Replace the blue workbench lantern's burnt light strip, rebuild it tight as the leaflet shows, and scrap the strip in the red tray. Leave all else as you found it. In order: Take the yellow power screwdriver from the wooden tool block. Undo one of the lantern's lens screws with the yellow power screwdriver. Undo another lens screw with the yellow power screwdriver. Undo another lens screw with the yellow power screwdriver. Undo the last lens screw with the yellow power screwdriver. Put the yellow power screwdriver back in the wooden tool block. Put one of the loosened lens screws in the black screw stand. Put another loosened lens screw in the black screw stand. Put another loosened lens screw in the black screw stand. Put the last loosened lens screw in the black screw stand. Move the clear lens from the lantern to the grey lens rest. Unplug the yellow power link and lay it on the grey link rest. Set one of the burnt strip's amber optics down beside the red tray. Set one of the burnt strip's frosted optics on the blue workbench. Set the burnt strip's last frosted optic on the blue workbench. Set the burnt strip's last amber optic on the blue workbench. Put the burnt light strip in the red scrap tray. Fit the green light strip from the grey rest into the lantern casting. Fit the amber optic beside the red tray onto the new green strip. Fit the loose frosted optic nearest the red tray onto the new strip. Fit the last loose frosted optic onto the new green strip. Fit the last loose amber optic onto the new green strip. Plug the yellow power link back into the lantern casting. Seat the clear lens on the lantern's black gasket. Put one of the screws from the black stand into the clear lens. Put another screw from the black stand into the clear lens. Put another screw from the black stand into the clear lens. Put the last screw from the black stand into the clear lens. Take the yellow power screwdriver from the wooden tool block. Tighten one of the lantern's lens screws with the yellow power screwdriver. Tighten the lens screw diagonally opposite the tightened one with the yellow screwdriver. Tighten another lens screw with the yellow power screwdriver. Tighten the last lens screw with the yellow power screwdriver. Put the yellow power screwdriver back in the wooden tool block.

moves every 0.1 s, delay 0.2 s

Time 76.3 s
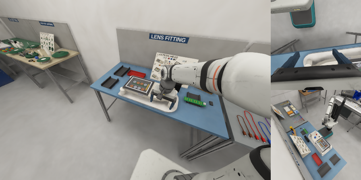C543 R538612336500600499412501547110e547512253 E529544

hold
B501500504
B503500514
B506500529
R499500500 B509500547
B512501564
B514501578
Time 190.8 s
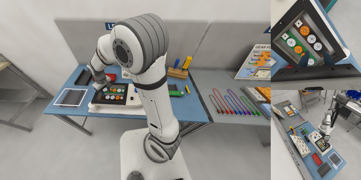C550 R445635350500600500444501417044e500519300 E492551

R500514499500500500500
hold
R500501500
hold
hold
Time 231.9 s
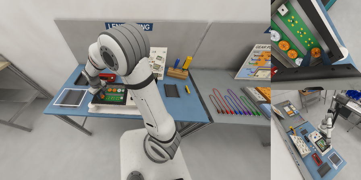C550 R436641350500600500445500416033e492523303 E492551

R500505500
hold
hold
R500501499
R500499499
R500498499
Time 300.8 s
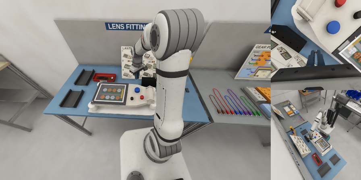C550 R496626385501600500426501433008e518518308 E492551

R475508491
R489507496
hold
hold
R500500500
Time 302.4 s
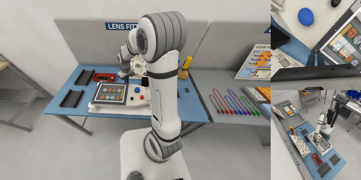C550 R481633379500600500426500433008e513519310 E492551

hold
hold
R500500500500500500514
R500500500500500500508
hold
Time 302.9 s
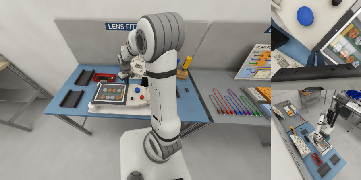C550 R481635379500600500426500433009e513520311 E492551

hold
R500495500
R501486500
R512482503500504500500
R531488509500510500500
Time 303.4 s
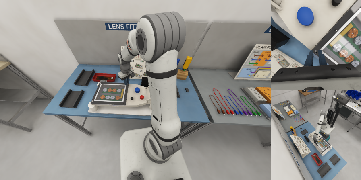C550 R481632379500600500426500433016e513519309 E492551

R547495514500515500500
R554499516500517500500
R556499516500518500500
R557500517500518499500
R557500518500518499500
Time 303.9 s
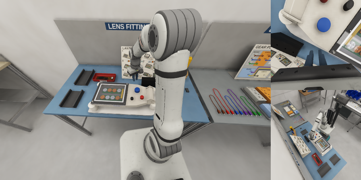C550 R504629386499600500411499454016e522518310 E492551

R557500517500518499500
R556500516500519500500
R555500516500518500500
R547502514500515499500
R533507510500510499500
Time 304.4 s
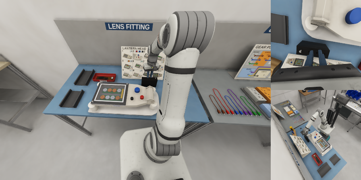C550 R534629395499600500401499486016e532520316 E492551

R518508506501506499500
R507505502
hold
hold
hold
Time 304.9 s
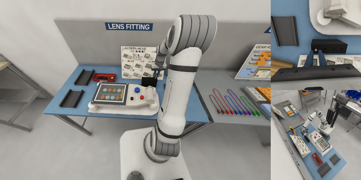C550 R544632397500600500400500496016e536522319 E492551

R500506501
R500512501
R500514500
R500511500
R500506500
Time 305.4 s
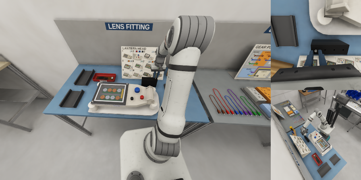C550 R543636398500600500400500496016e536523321 E492551

hold
hold
hold
R500500500500500500484
hold
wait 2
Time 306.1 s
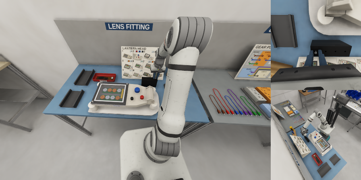C550 R543637398500600500400500496015e536524322 E492551

hold
hold
R500497500
R500492500
R498484498
R495477495
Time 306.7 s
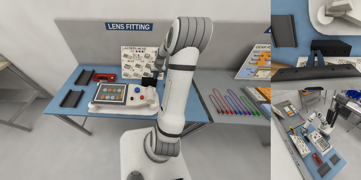C550 R543637398500600500400500496008e536523321 E492551

R486473486
R474473473
R464475463
R460479460
R459484459499500501500
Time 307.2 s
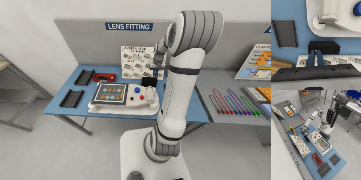C550 R536624390501600501400501496008e532516307 E492551

R458490459
R458493458
R457496457
R457498457
R457499457
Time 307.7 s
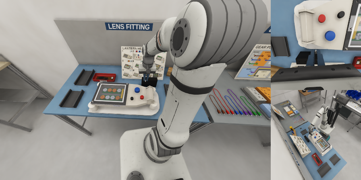C550 R514617368501600501400501496008e528511286 E492551

R457502457
R457508457
R458513459499500501500
R460517461
R467520468
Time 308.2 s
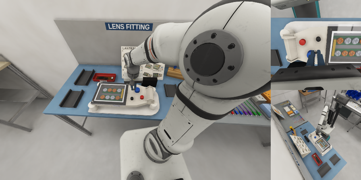C550 R491619346501600501400501496008e528510276 E492551

R478522478
R488517488
R495508495
hold
R500500500
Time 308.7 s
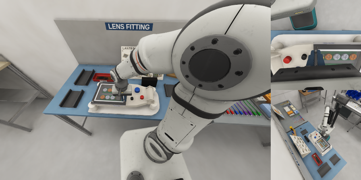C550 R479628333500600500400500496008e525510277 E492551

hold
hold
R500506500
R500511500
R499511500
R500508500
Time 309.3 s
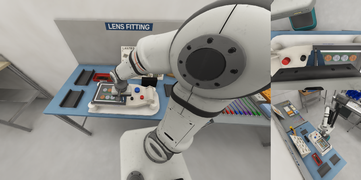C550 R479630333500600500400500496008e524510279 E492551

R500504500
hold
hold
R500504500
R500507500
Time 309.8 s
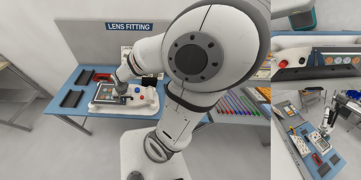C550 R479633333500600500400500496008e523510280 E492551

hold
R500502500
hold
hold
R500500500
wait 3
R500500500500500500514
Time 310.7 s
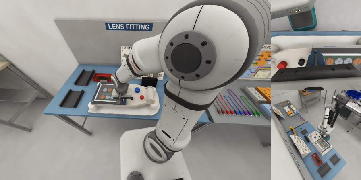C550 R479634333500600500400500496008e522511282 E492551

R500500500500500500508
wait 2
R500498500
R500493500
R500488500
R500486500
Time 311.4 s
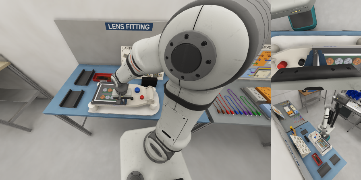C550 R479634333500600500400500496016e523510281 E492551

R500488500
hold
hold
hold
R507492495501503498540
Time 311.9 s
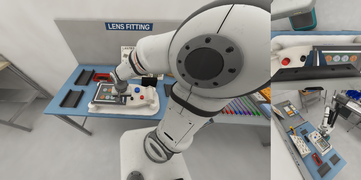C550 R479629333500600500400500496016e525510278 E492551

R516483492503506497540
R531479501504507497540
R544481516504506497540
R550485528504505498539
R552488533504503498500
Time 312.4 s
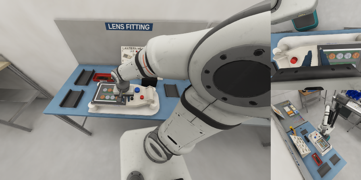C550 R488622333504600504400503504035e532510269 E492551

R552489536503502498500
R552490537503502498500
R552489537504503499500
R552489536504503499500
R552489537503502498500
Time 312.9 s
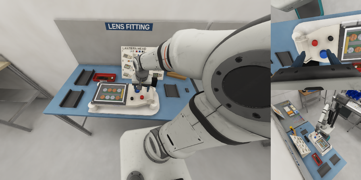C550 R515616350506599510401505510070e532510267 E492551

R552489538503502498500
R552489537504502498500
R553489536504502498500
R553489537504502499500
R552490537503503499500
